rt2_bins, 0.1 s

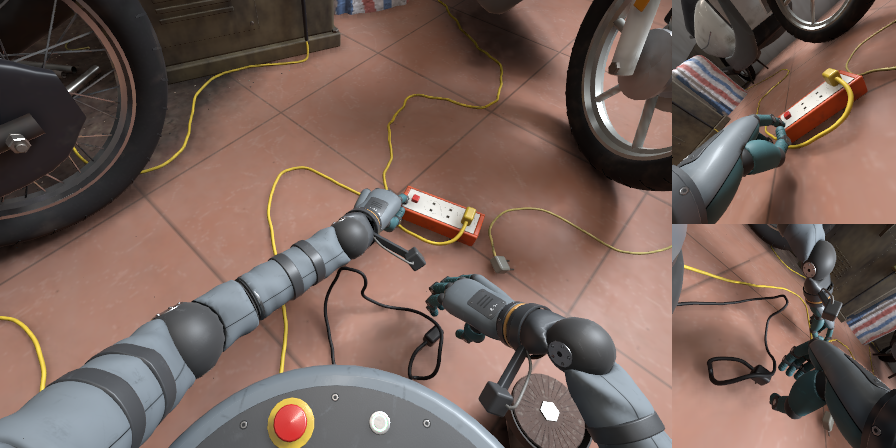R 324 -188 58, 12 -2 -99, 77 63 8, 36, tips 15 21 125, 21 73 125, 4 72 125, -13 73 122, -27 75 110. L 538 -107 26, 25 -13 -96, -85 45 -29, 0, tips 33 -78 94, 29 -110 122, 5 -40 64, -10 -38 59, -22 -38 55. Camera 122 -1 640, 56 0 -83, -1 -100 0

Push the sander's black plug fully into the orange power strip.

0 127 130 123 127 128 128 159 128 128 128 128 128 128 128 128 128 128 128 128 128 128 128 128 128 128 128 128 128 255 128 128 128 128 128 128 128 128 128 128 128 128 128 128 128
